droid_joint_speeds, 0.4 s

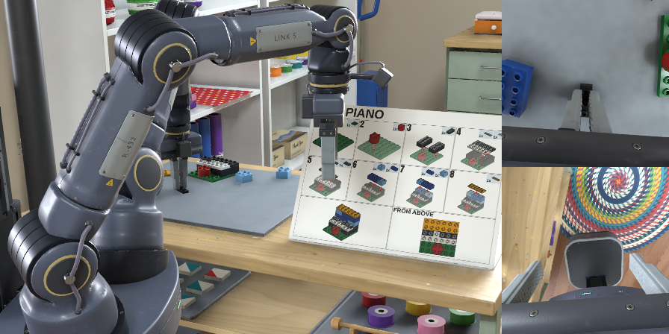R joints -37 39 5 65 -18 90 43, 440 40 257, 0 0 -100, 0 -100 0, 110. L joints 57 21 -43 94 20 51 23, 45 642 27, 0 0 -100, 78 62 0, 9. Torso joints 430. Base. Camera 494 -1295 642, -13 95 -28, 99 13 -3

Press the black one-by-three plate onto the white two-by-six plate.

[0.00, 0.00, 0.00, 0.00, 0.00, 0.00, 0.00, 0.00, -0.08, -0.12, -0.06, -0.08, -0.13, 0.17, 0.10, 1.00, 0.000, 0.000, 0.000, 0.000]
